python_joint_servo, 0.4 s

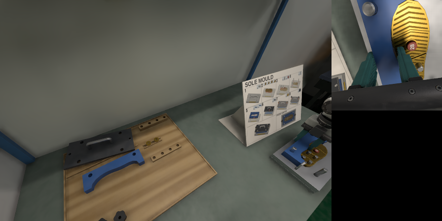R joints 118 94 -115 101 89 -65 -102, 438 -533 56, -1 0 -100, -99 11 1, 39. Torso joints 463. Base. Head -35 42. Camera 511 147 541, 61 -42 -67, -57 -82 0
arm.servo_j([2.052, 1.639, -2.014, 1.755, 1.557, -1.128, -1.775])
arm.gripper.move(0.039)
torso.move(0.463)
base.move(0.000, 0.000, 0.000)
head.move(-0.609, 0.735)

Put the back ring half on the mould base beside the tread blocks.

arm.servo_j([2.051, 1.638, -2.014, 1.753, 1.556, -1.128, -1.775])
arm.gripper.move(0.054)
head.move(-0.607, 0.735)
